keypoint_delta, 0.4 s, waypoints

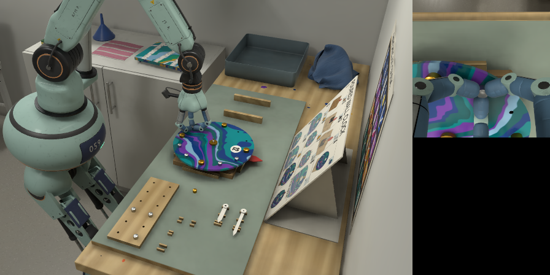R -31 782 1146, 1 100 0, 78 -1 63, 7, tips 0 -11 131, 11 7 131, -9 5 131. Base. Camera 836, 1 58 82, 100 -2 0

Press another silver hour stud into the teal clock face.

R498499502497500497504501503t500498499i502501499m499501499 B500500500
